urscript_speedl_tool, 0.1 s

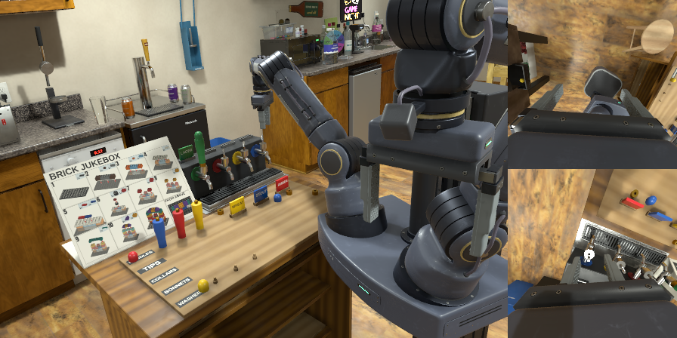R 7 441 1542, 0 100 1, -36 1 -93, 44. L 166 245 397, 0 100 0, -73 0 69, 110. Base. Camera 674, -3 38 93, 100 8 0

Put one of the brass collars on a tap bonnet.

speedl(in_tool([0.202, 0.140, 0.034, 0.00, 0.00, 0.00]), a=5) # right
rq_move(173) # right
speedl(in_tool([0.000, 0.000, 0.000, 0.00, 0.00, 0.00]), a=5) # left
rq_move(0) # left
set_base([0.000, 0.000, 0.00])
